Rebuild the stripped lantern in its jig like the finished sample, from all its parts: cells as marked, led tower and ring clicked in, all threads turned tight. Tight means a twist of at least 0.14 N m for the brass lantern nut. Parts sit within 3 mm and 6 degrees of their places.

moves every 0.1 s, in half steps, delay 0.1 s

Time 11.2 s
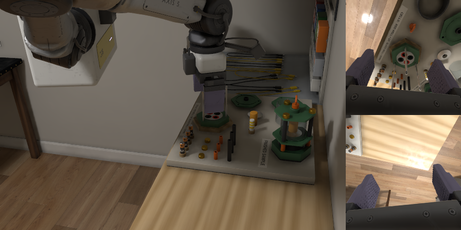C529 R515592430500600500515500401094e453517384 L520631572500600500600500504094e497587650

hold
R498500496
R495502485500502500500
R492506475500504500500
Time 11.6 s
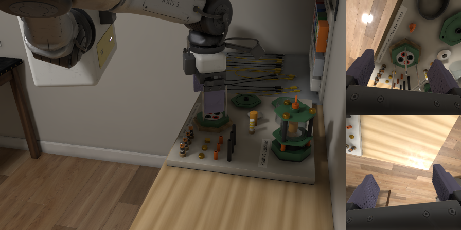C529 R515592429500600500515500401094e453518384 L520631572500600500600500504094e497587650

R487510465500504498500
R482516456500504498500
R479522452500506500500
R475530451502506500500e455546471
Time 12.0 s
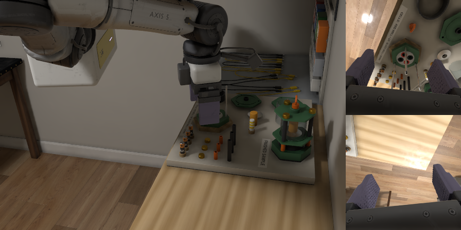C529 R512595421501600500512500401094e447523379 L520631572500600500600500504094e497587650

R470540453504504500500e451560469
R468550459504502502500e457574470
R471560469506500503500e461586470
R474566481506496503500e470594475
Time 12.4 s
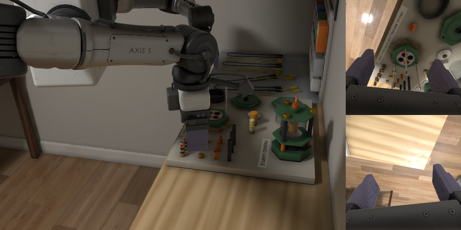C529 R506604412500600503509503400094e437536373 L520631572500600500600500504094e497587650

R478572496508492503500e480604480
R485578515508486503500e493614485
R493578533508482503500
R501576548508476503500e526618501
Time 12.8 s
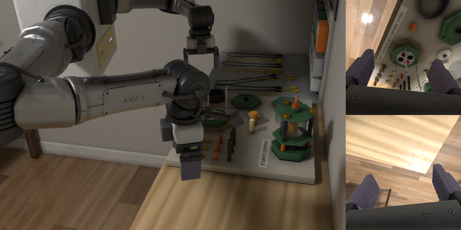C529 R502620412498600509516510402094e432558368 L520631572500600500600500504094e497587650

R508570561506472503500e541610508
R517562574504468500500e557600516
R520552582502466498500e566590522
R522544585500464498500e574580529
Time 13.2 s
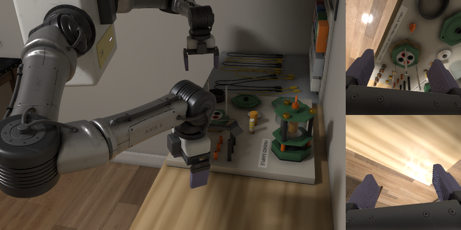C529 R504634426494599513537514408094e441581370 L520631572500600500600500504094e497587650

R524534585498462496500e579564534
R524524581496462496500e581550536
R523516577495464493500e577538538
R520512568493468493500e573528537
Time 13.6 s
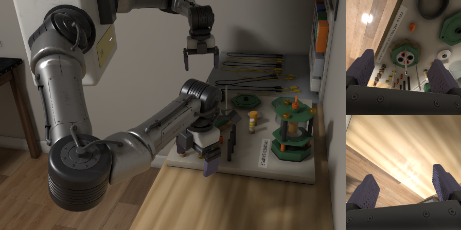C529 R509640444494599509561511422094e457595376 L520631572500600500600500504094e497587650

R518508560493470493500e565520534
R515504550493474493500e555512529
R512500539495480493500e546504527
R507500529494484495500e534502519
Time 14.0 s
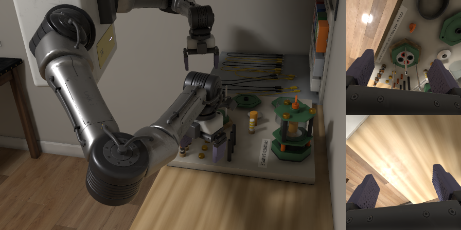C529 R513642456498600502576503436094e471600384 L520631572500600500600500504094e497587650

R504500518496490496500e521502512
R503500510
R500498504500498500500
R500498500
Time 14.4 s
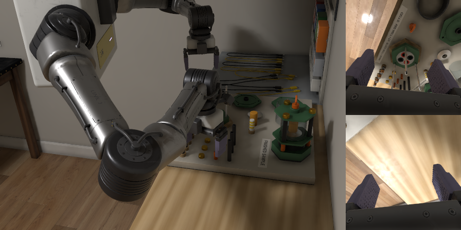C529 R514642459500600500580500440094e476601387 L520631572500600500600500504094e497587650

hold
hold
R500500502
R498500516502498500500
R498500542504494500500e530502521
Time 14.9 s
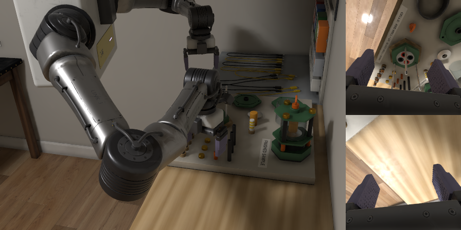C529 R514642460500600500581500441094e477601387 L520631572500600500600500504094e497587650

R495498572504490500500e555500537
R491494594504486500500e573500555
R484492605504482500500e584496568
R476490604502480500500e587484575
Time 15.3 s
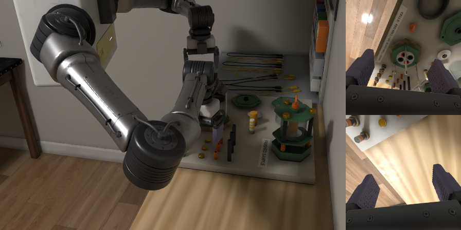C529 R512641476499600503585502448094e487601395 L520631572500600500600500504094e497587650

R473488594498480500500e583478578
R472490578496482500500e571472573
R474494560496486500500e554476562
R480496536498490500500e534480543
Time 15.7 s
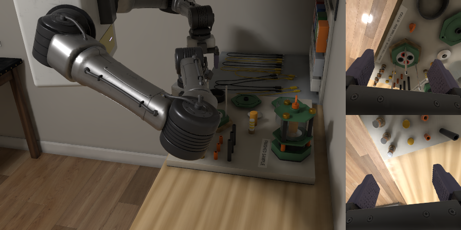C529 R507639495500600501592501460094e504597411 L520631572500600500600500504094e497587650

R490498517498494500500
hold
hold
R500500500
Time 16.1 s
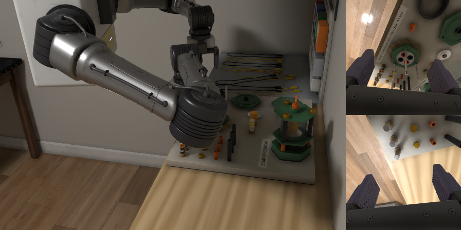C529 R505639498500600500593500464094e509594417 L520631572500600500600500504094e497587650

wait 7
B500503501
B502512504
B505522508
B506525509
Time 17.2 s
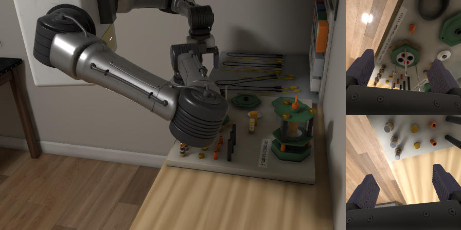C529 R505639499500600500593500464094e510594419 L520631573500600499600500505094e497587652

B504516506
hold
hold
hold
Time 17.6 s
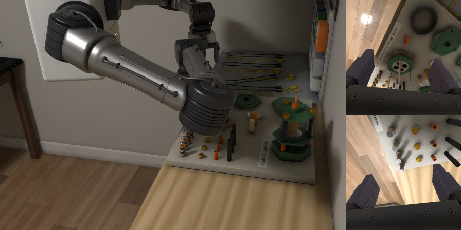C529 R508639509500600500594500466094e514594427 L522631583500600500600500506094e496587661

hold
hold
hold
hold
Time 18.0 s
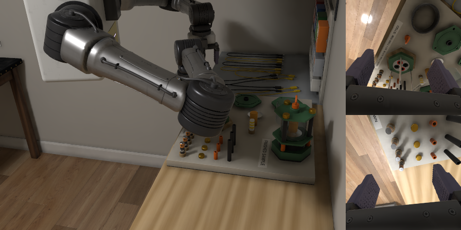C529 R508639508500600500594500466094e514594427 L522631582500600500600500506094e496587660

hold
hold
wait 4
R498496496
R493496491500500500460
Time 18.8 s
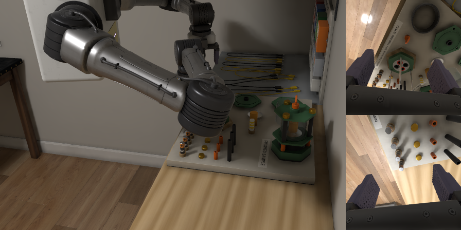C529 R508639508500600500594500466094e514594427 L522631582500600500600500506094e496587660

R484522478500502500460
R473556467500504500460
R468576459500504500460
R470580461500502500460
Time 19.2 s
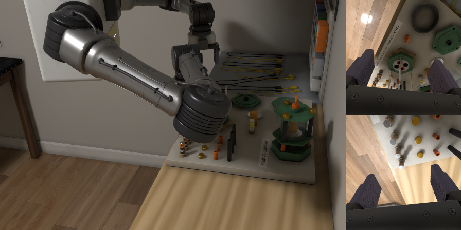C529 R504644504500600500593500464084e510597423 L522631582500600500600500506094e496587660

R480568474500502500460
R489548487500500500465
R496524496
R500508498
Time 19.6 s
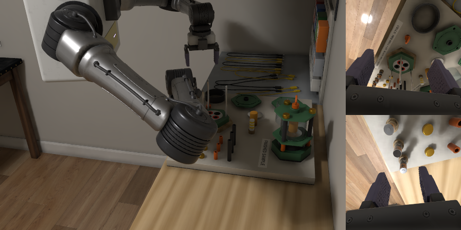C529 R500658498500600500593500463048e503604417 L521631582500600500600500506094e496587660

hold
hold
R500512502
R500526502
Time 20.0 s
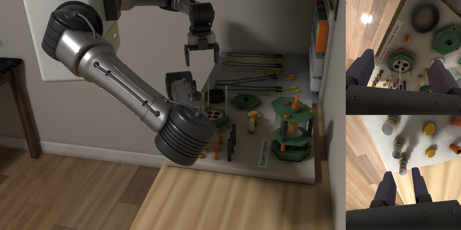C529 R500659498500600500593500463031e502605417 L522631582500600500600500506094e496587660

R500530502
R500526500
R500516498
hold
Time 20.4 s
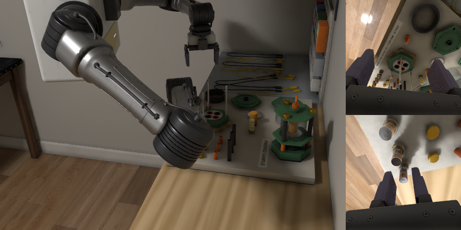C529 R500664498500600500593500464031e501607417 L522631582500600500600500506094e496587660

R500500500
R500498500500500500470
hold
R500500500
hold
